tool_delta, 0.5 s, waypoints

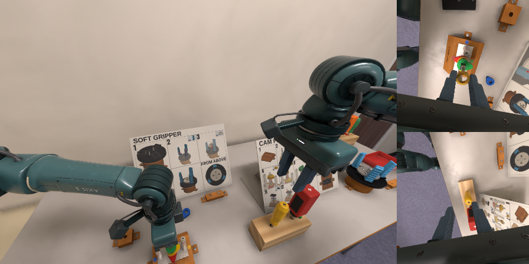R 204 254 214, 0 100 1, -30 -1 96, 34. L -81 436 178, 0 100 1, -30 -1 95, 24. Base. Head -8 32. Camera 592, 0 53 85, 100 0 0

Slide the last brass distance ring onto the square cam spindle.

R499500500500500501500 L501500524500500500492 B499500500 E500501
